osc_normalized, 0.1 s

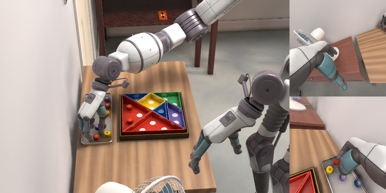R 809 -156 27, -1 17 -99, 92 38 5, 16, tips 21 32 153, 23 84 155, 8 54 92. L 591 317 248, 0 0 -100, -100 0 0, 119, tips 21 13 152, 30 -130 154, 6 -130 154. Base. Camera 1117 1041 1132, -31 -73 -61, -91 40 -1

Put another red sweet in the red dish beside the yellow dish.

[0.000, 0.000, 0.000, 0.000, 0.000, 0.000, 0.74, 0.000, 0.006, 0.000, 0.000, -0.009, 0.000, 0.000, 0.000, 0.000, 0.000, 0.000, 0.000, 0.000, 0.000, 0.000, -1.00, 0.000, 0.000, 0.000, 0.000, 0.000, 0.000, 0.000, 0.000, 0.000, 0.000, 0.000, 0.000]
